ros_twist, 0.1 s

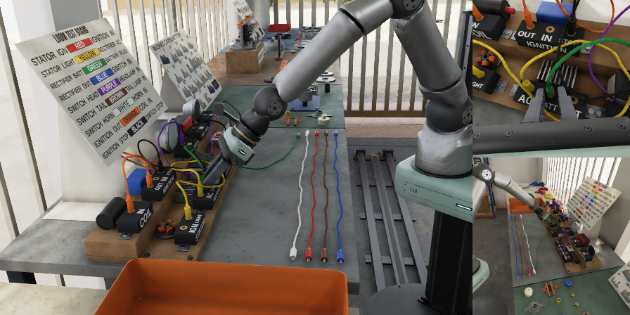R 651 -255 60, 58 -35 -73, -52 -86 0, 20. Base. Camera 1241 560 527, -59 -71 -39, -75 65 -5

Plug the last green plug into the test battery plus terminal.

twist: {linear: {x: -0.016, y: 0.010, z: 0.067}, angular: {x: 0.02, y: 0.09, z: 0.00}}
gripper: {position: 0.020}
cmd_vel: {linear: {x: 0.000, y: 0.000}, angular: {z: 0.00}}
